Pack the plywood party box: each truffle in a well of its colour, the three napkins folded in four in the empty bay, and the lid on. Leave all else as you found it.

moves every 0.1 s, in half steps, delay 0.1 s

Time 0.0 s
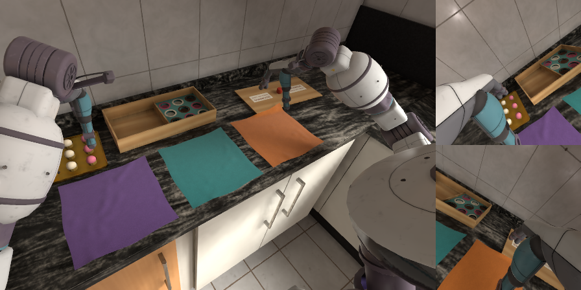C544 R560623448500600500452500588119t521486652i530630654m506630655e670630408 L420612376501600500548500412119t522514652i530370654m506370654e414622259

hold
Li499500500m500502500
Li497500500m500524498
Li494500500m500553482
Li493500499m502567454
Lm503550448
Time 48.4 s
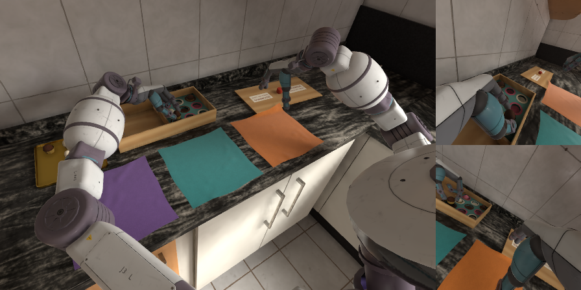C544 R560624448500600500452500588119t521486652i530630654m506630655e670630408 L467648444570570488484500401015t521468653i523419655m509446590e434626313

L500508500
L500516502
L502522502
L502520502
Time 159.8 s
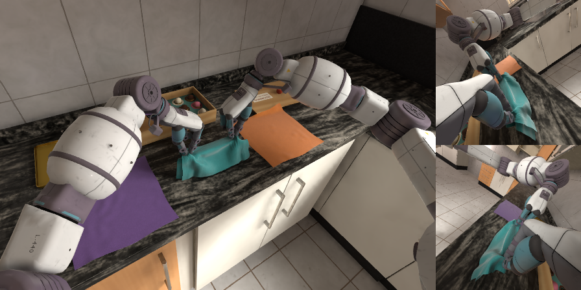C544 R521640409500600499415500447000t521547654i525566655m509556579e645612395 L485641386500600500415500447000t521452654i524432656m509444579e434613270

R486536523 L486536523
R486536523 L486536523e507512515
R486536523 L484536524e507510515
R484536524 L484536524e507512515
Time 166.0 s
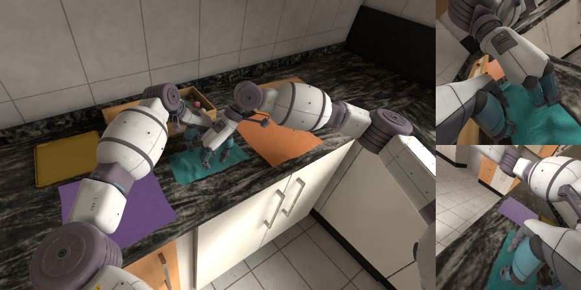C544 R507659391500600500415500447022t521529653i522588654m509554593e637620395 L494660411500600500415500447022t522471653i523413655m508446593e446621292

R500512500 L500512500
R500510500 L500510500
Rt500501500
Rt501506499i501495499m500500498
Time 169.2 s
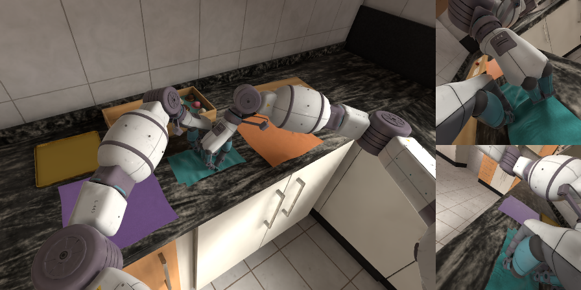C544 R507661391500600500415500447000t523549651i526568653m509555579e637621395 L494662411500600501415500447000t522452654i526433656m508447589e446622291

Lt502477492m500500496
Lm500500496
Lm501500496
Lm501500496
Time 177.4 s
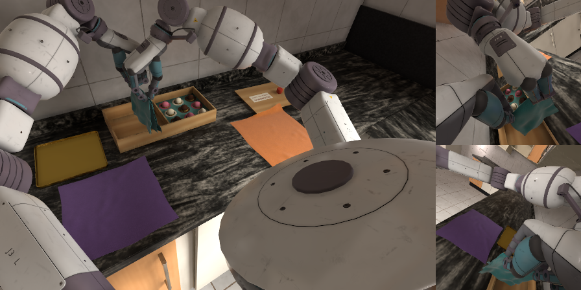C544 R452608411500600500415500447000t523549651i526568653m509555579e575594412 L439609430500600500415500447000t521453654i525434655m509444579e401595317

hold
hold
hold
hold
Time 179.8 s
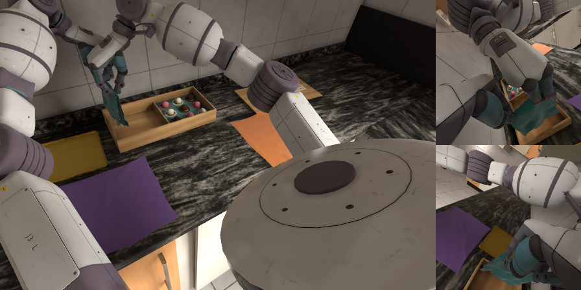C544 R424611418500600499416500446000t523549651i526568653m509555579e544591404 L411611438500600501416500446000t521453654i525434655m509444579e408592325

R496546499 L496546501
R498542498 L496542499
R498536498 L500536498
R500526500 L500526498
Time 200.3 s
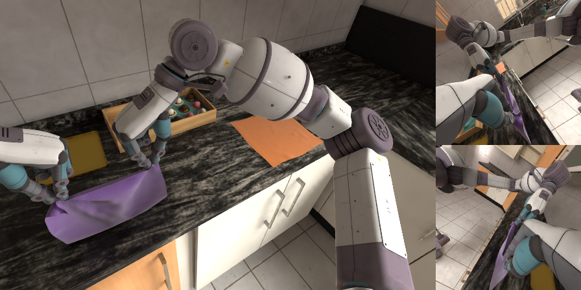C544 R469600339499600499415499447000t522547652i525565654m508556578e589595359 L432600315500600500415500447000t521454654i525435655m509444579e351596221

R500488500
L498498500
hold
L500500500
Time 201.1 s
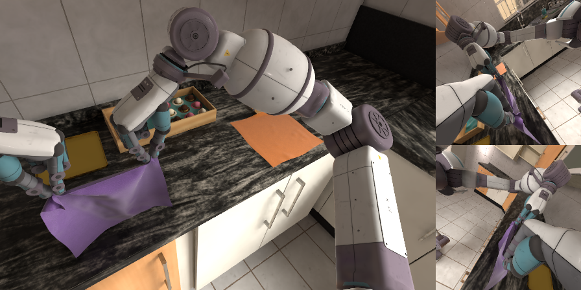C544 R469596339499600499415499447000t522547652i525565654m508556578e588593359 L432597315500600500415500447000t521454654i525435655m509444579e352594222

hold
L500500498
hold
hold
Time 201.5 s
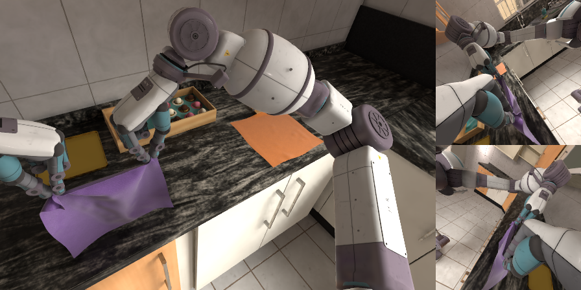C544 R469596339499600499415499447000t522547652i525565654m508556578e588594359 L432597315500600500415500447000t521454654i525435655m509444579e352594222

hold
hold
hold
hold
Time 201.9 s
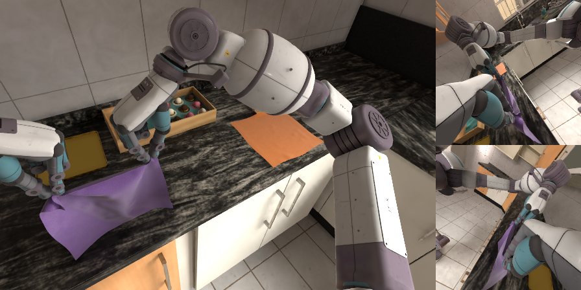C544 R469596339499600499415499447000t522547652i525565654m508556578e588594359 L432597315500600500415500447000t521454654i525435655m509444579e352594222

hold
hold
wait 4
R495506507 L495506507
R489514516 L489514516
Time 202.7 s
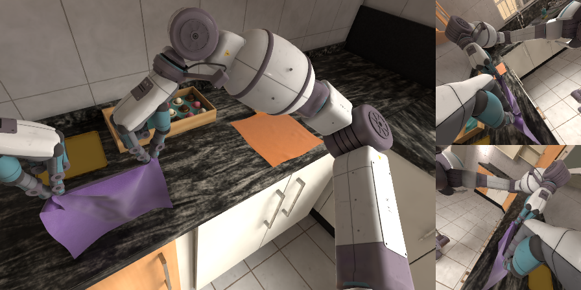C544 R469596339499600499415499447000t522547652i525565654m508556578e588594359 L432597315500600500415500447000t521454654i525435655m509444579e352594222

R483522526 L483524526
R480528533 L480528533
R478532535 L478530535
R480534535e489510504 L480532535
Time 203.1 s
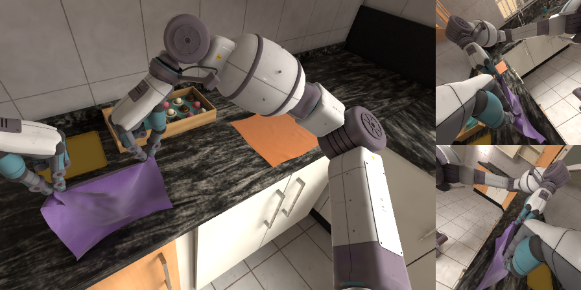C544 R465601344500600499415499447000t522547652i525565654m508556578e586596360 L428602321500600500415500447000t521454654i525435655m509444579e352597224

R480534533 L480534533
R480532531 L480532531
R480534531 L480534531
R480534533 L478534533e502508510
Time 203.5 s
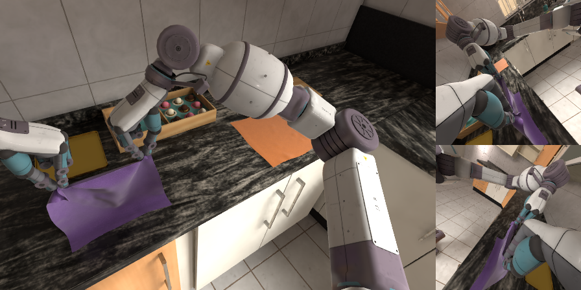C544 R461608351500600499415499447000t522547652i525565654m508556578e583599361 L424609328500600500415500447000t521454654i525435655m509444579e352600226

R480534533 L478536533
R480534531 L480532533
R480534533 L480534533
R480534533 L480534533
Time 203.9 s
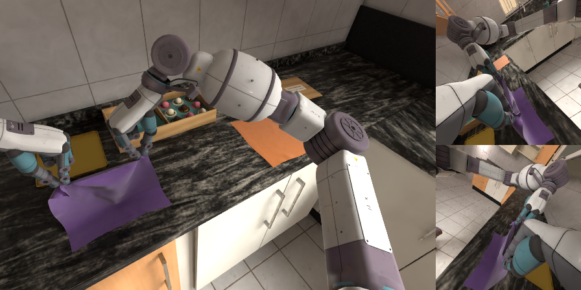C544 R456616358500600499415499447000t522547652i525565654m508556578e580602362 L419617335500600500415500447000t521454654i525435655m509444579e353603229

R480534533 L480534533
R480536531 L480532533
R480534533 L480534531
R480534531 L480534531e502512510
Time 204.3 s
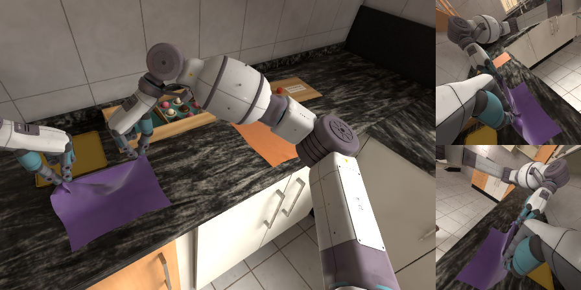C544 R452623365500600499415499447000t522547652i525565654m508556578e576606363 L415624342500600500415500447000t521454654i525435655m509444579e353607232

R480534531e482510504 L480532533e505508513
R482534532 L478532533e505510513
R483526528 L481528528
R484528522 L486526521
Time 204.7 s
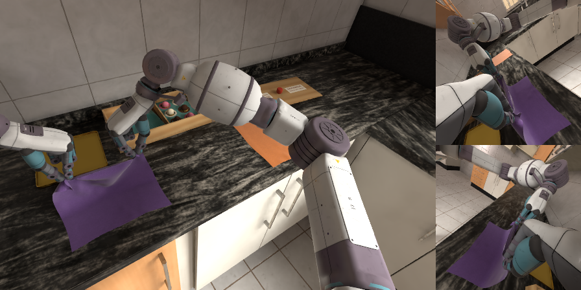C544 R448630372500600499415499447000t522547652i525565654m508556578e572608364 L410631349500600500415500447000t521454654i525435655m509444579e354609236

R487518517 L489518518
R493512514 L492514512
R497506507 L495506505
R500502502
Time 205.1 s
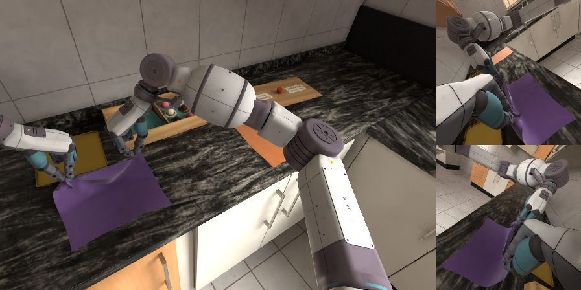C544 R445634376500600499415499447000t522547652i525565654m508556578e569610364 L408635352500600500415500447000t521454654i525435655m509444579e355612238

L500498500
hold
hold
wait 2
R505502493 L505504493
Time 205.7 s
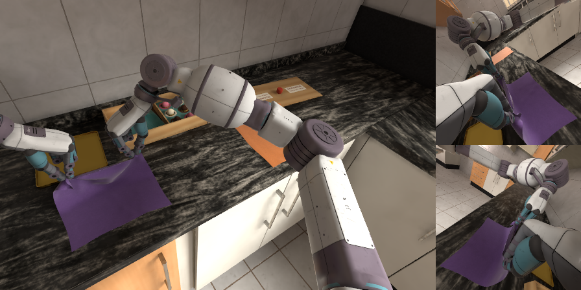C544 R445634376500600499415499447000t522547652i525565654m508556578e569610364 L408635352500600500415500447000t521454654i525435655m509444579e355612238

R509506486 L509508486
R516512476 L516512476
R518514470 L520514469
R520516467 L522516467e491502473
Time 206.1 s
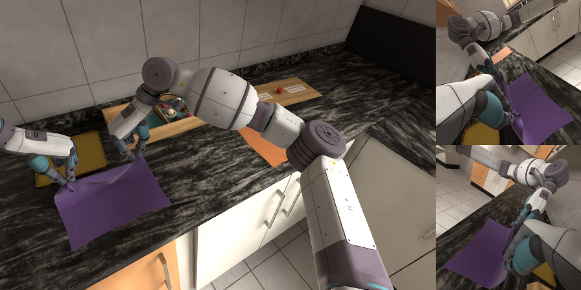C544 R447636373500600500415499447000t522547652i525565654m508556578e571611364 L410636349500600500415500447000t521454654i525435655m509444579e354613236

R520516469 L520516467
R520516469 L520516467
R520518469 L520520467
R518520470 L518520470
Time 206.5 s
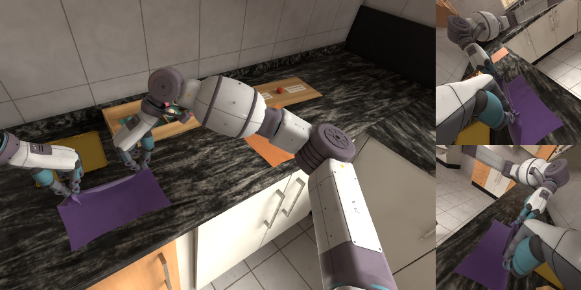C544 R451639366500600500415500447000t522547652i525565654m508556578e578613363 L415640342499600500415500447000t521454654i525435655m509444579e352614230

R519522472 L519520472
R519522474 L519522472
R517524474 L517524472
R515526475 L517526474e493504475
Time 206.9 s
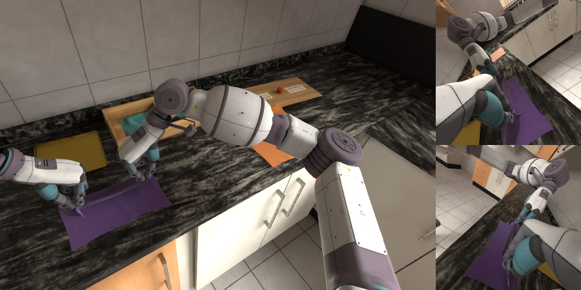C544 R455644360499600500415499447000t522547652i525565654m508556578e583616362 L419644336499600500415500447000t521454654i525435655m509444579e351616225

R516528476 L515528475
R514530477 L516530476
R514530479 L514532479
R514532479 L514534477
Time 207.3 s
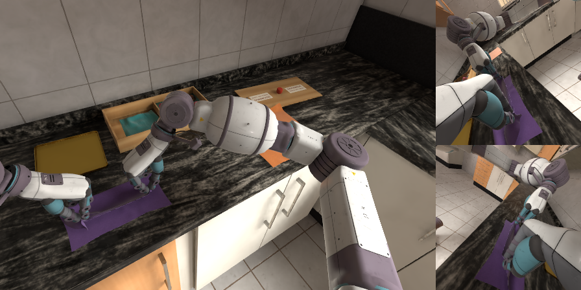C544 R458650355499600500415499447000t522547652i525565654m508556578e588618361 L422650330499600500415500447000t521454654i525435655m509444579e350618221

R514532479 L512532477
R510528480 L513528481
R511524484 L511524484
R508518488 L507520486
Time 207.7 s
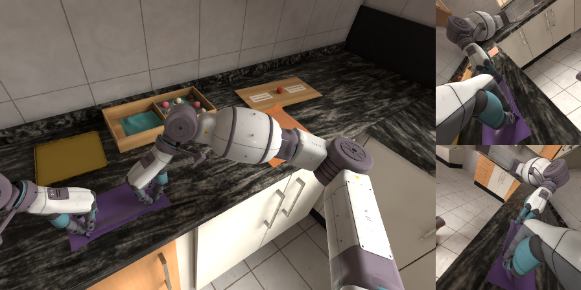C544 R461656350499600500415499447000t522547652i525565654m508556578e592621360 L425657326500600500415500447000t521454654i525435655m509444579e349621217

R504514491 L504512491
L503506495
R502502500
hold
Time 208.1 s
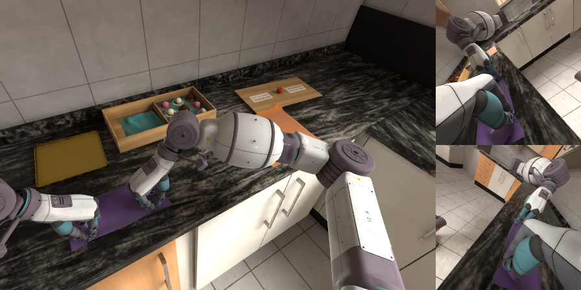C544 R462659348500600500415499447000t522547652i525565654m508556578e593623359 L426660324500600500415500447000t521454654i525435655m509444579e349622215

hold
R500504500 L500506500
R500508500 L500510500
R500510500 L498512500
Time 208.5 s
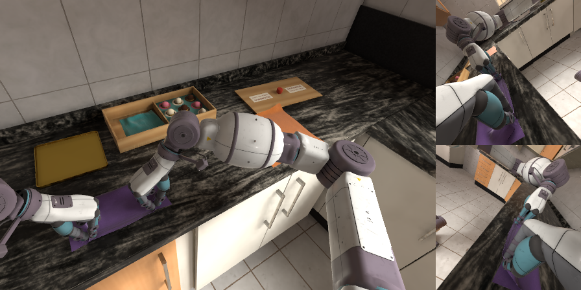C544 R463659348499600500415499447000t522547652i525565654m508556578e594623359 L427660324500600500415500447000t521454654i525435655m509444579e349622215

R500510500e500496500 L498510500
L500508500
L500506500
hold
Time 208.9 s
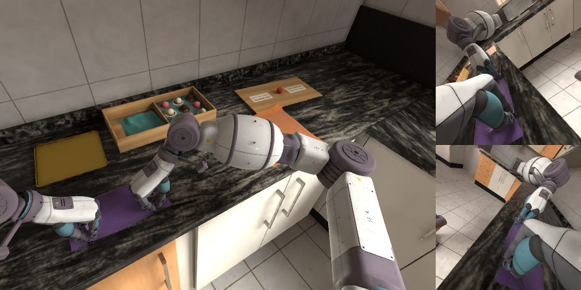C544 R463661348500600500415499447000t522547652i525565654m508556578e594623359 L427662324500600500415500447000t521454654i525435655m509444579e349623215

hold
hold
R500500502t502515495i503485494 L498506498
R503500504t501508497i501493497m500499503 L495506497t501487495i502511496m500501503e498494492
R505500505t500493500i499510500m500498509 L493506495t501504498i499492500m500502509
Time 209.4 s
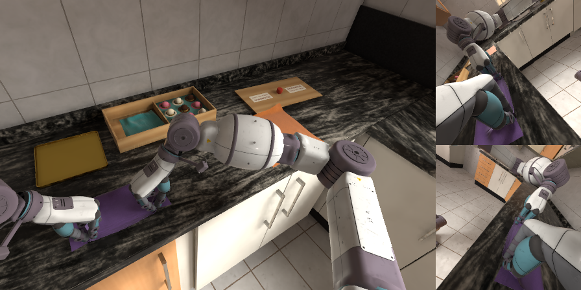C544 R463661348499600500415499447000t522547652i525565654m508556578e594623359 L426662324500600500415500447000t521453654i525435655m509444579e349623215

R505502505t500483501i497521501m500499508 L493506495t500517499i497478500m500501509
R505502503t500481501i497522500m500499508 L495504495t500520500i497478499m500500508
R505500503i498518500m500500503 L495504497t500516501i497478499m500500507
R505502503t500495500i499511499m500500503 L496504499t500506500i498484498m500501504
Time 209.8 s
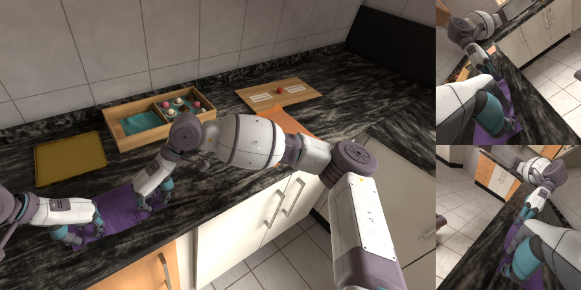C544 R464661349499600500415499447017t522531653i523584655m509554588e595623359 L425662323500600500415500447017t521469653i523417655m509446589e349622213

R505500505t500499500i499506500m500500503 L493502497m499500503
R507500505 L493502497i499494500
R505500503i500499500m500500503 L495502497t500492500i500501501m500499500
R505500503i500496500 L495502497t501486498i501510500m500500497
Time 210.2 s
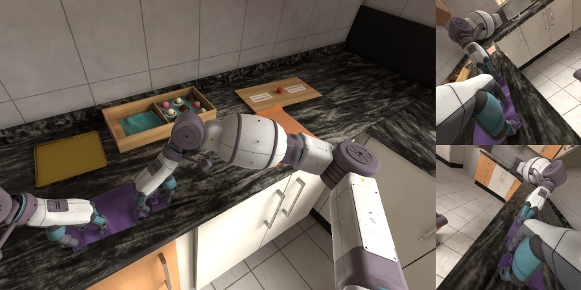C544 R465661350499600500415499447024t522529653i522592654m509554591e596623359 L424662322500600500415500447024t522470653i521404653m508446593e349622213

R505500503 L493502497t501480496i502518498m500501496
R505500503 L493502497t501484496i502516498m500500496
R505500503i500498500 L495500497t500491498m500500496
Lt500499501i500502501m500500496
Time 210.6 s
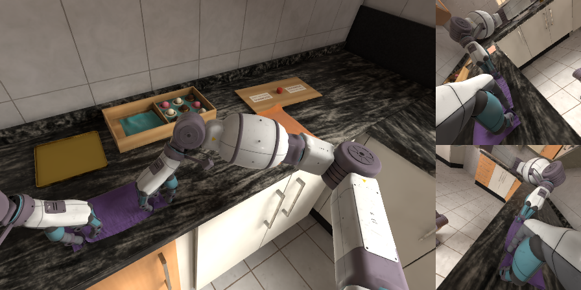C544 R466661351499600499415499447022t522528653i522589654m509554593e597623358 L423662322500600500415500447000t523451649i524421652m508446588e348622211

Lt499503502i499497501m500500496
L500500500t499504502i499496501m500500496
Li499497501m500500496
Lt500503501i500497501m500499498
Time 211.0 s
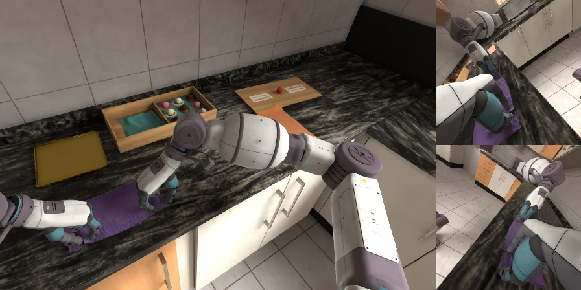C544 R466661351500600500415499447022t521528653i522588654m509554593e597623358 L423662321500600500415500447000t522453651i523420653m509446583e348622211

Lt500503501i499497501m500499501
L500502500m500500503
R500498500 L500498500t500502501i499497501m500500505
R500488500 L500484500t500502501m500500505
R500478500 L499470504m500500504
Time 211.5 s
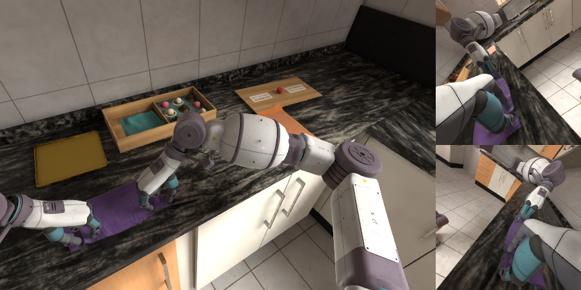C544 R466661351500600500415499447022t521528653i522588654m509554593e597623358 L423662321500600500415500447004t521456652i523417654m509446584e348622211

R500466500 L496458513t500510500i500501500m500500507
R496464499 L493460524t500513500i500498500m500501504
R485468495 L490472541t500513500i500497500m500500503e505486536
R476480491 L487488556m500499501e510490549
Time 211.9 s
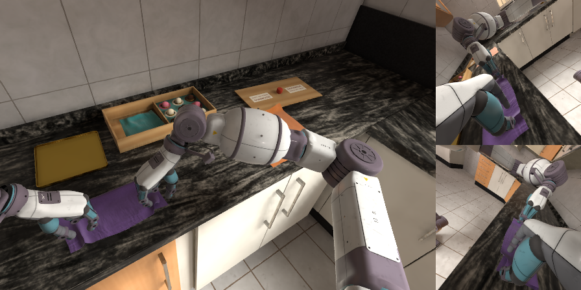C544 R466655351499600500415499447022t521528653i522588654m509554593e597620359 L422654324500600500415500447012t521464653i523416655m509446592e349620214

R467488486 L484496564e510496551
R462496483 L482496565e513498553
R461502479 L482498563e514500552
R463502479 L488496562e514498548
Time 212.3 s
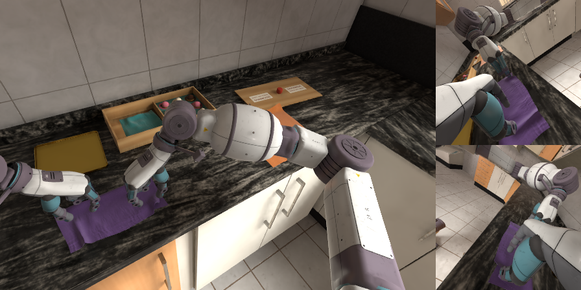C544 R460652348500600499415500447022t521528653i522588654m509554593e590619361 L419653337500600500415500447022t521471653i523413655m509445592e351619225

R463504479 L501500557
R463506479 L516502552
R461502479 L533506544
R465504478 L544510536
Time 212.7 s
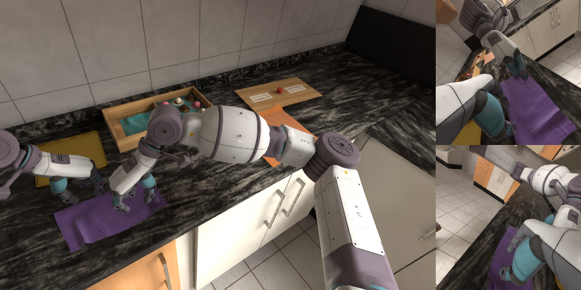C544 R451652343500600499415500447022t521528653i522588654m509554593e582619362 L419652349500600500415500447022t521471653i523413655m509445592e354619236

R469504480 L545508530e515496536
R474504483 L540506525
R481502487 L528504519
R488502492 L518504511
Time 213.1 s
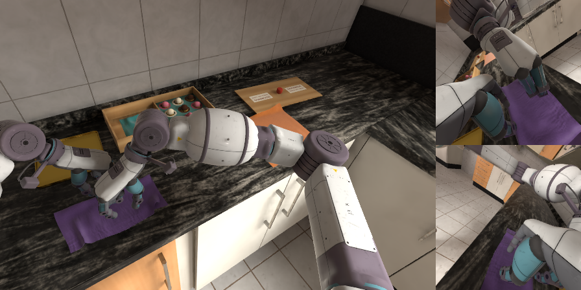C544 R445653339500600499415500447022t521528653i522588654m509554593e575619363 L427654356500600500415500447022t521471653i523413655m509445592e358619245

R493502497 L507502505
L502500502
hold
hold
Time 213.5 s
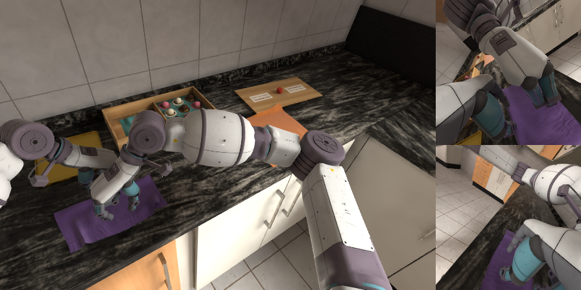C544 R443654338500600499415499447022t521528653i522588654m509554593e574619364 L430654358500600500415500447022t521471653i523413655m509445592e359619247

R496502499 L497502496
R491504496 L493506493
R486510493 L488510492
R486514493 L489516494
R491520496 L493522497
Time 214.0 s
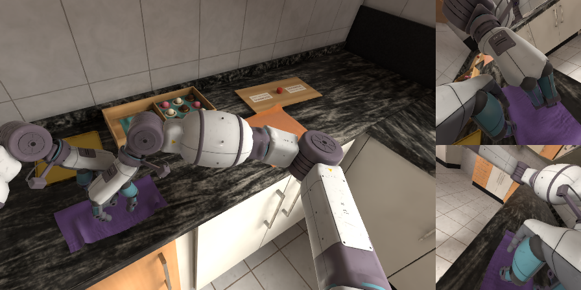C544 R441655337499600500415499447022t521528653i522588654m509554593e572619364 L429655357500600500415500447022t521471653i523413655m509445592e358620245

R496524499 L498524498
R500524500e502504500 L500522500
R500520500 L500520500
R500514500 L500516500
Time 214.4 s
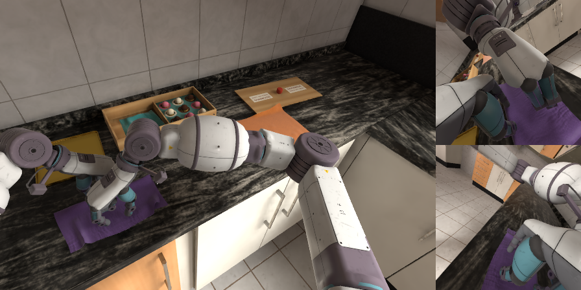C544 R440659337500600499415499447022t521528653i522588654m509554593e571621364 L428660356500600500415500447022t521471653i523413655m509445592e358622244

R500512500 L500510500
R500506500
Rt500504500i500497500 L500504500
Rt501509499i501492499m500500497
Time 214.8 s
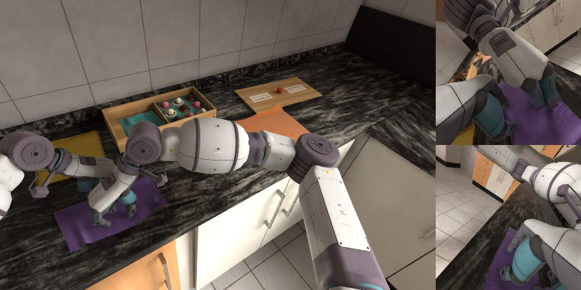C544 R440661337499600500415499447022t521528653i522587654m509554593e572622364 L428662356500600500415500447022t521471653i523413655m509445592e358624244

Rt501515497i502486497m500499496 Li499500500
Rt501511498i502490498
Rt500504499i500496499m500500496
Rt500498501i500502501m500500496 L498504500
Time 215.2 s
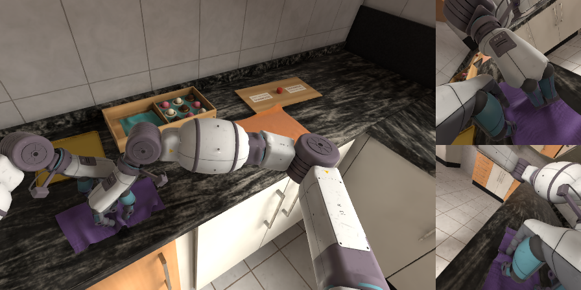C544 R440662337500600500415499447004t522540651i524576652m509553589e572622364 L428662356500600500415500447022t521471653i522413655m509445592e358624244

Rt500500501i500500501m500500496 Lt500498500i500501500
Rt501507499i501494499m500500496 Lt500496500i500504500
Rt501512497i502488497m500500496
Rt501512497i502488497 Lt500496500
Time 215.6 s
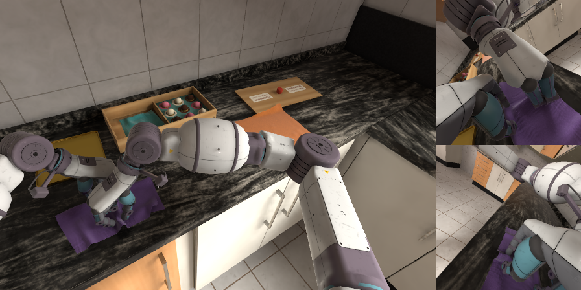C544 R440662337499600500415499447002t522541652i524575653m509553584e572622364 L428662356500600501415500447020t521470653i522413655m509445592e358624244

Rt500509497m500501497 Lt500497500i501505500
Rt500507498i500494499 Lt500497500i501505500
Rt500508498i500493498m500501498 Lt500497500i501506500
Ri501493498m500502498 Lt500497500i501506500
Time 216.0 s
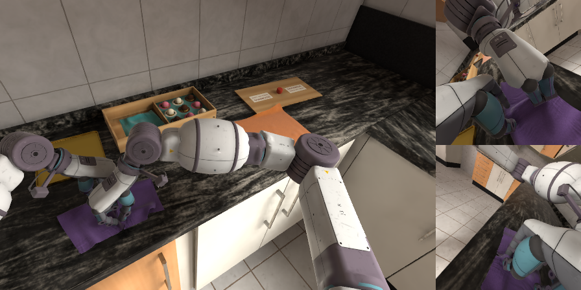C544 R440662337499600500415499447000t523548650i525568652m509554580e572622364 L428662356500600501415500447015t522466653i523416655m509445592e358624244

Rt500509497i501492497 Li501507500
Rt500510497 Lt500497500i501507499
Ri501491497 Li501508499
Lt500497500i501507499
